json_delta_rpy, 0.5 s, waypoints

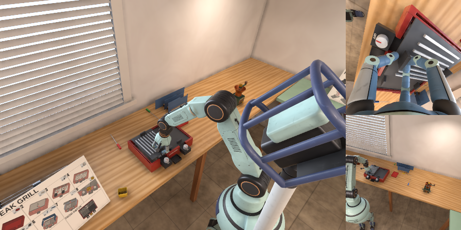R 506 -117 128, 16 -6 -99, 90 -41 17, 16, tips 0 -21 147, 6 12 141, -6 12 142. Base. Camera 146 647 1103, 28 -72 -64, -92 -39 4

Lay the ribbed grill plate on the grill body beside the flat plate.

{"arm": {"position": {"x": 0.2, "y": -1.1, "z": -8.7}, "rotation": {"roll": -0.1, "pitch": 0.0, "yaw": -0.5}, "grip": 0.01, "thumb": {"thumb_x": 0.0, "thumb_y": 28.0, "thumb_z": -16.0}, "index": {"index_x": -16.2, "index_y": -18.2, "index_z": -15.6}, "middle": {"middle_x": 16.3, "middle_y": -18.2, "middle_z": -15.6}}}
